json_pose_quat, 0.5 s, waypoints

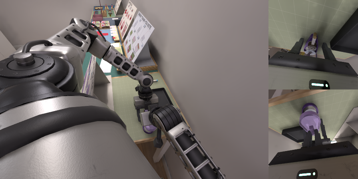R 306 236 81, 23 48 -85, -90 43 0, 11. L 319 263 15, -18 -35 -92, 89 -45 0, 64. Base. Head 53 47. Camera 89 63 542, 42 55 -73, 80 -61 0
{"right": {"position": [0.306, 0.236, 0.081], "rotation": [0.234, -0.514, 0.812, 0.147], "gripper": 0.011}, "left": {"position": [0.319, 0.263, 0.015], "rotation": [0.105, 0.833, 0.516, -0.170], "gripper": 0.064}, "base": [0.000, 0.000, 0.000], "head": [0.921, 0.814]}

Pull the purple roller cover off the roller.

{"right": {"position": [0.353, 0.165, 0.088], "rotation": [0.377, -0.392, 0.820, 0.176], "gripper": 0.000}, "left": {"position": [0.320, 0.271, 0.025], "rotation": [0.094, 0.835, 0.520, -0.152]}}
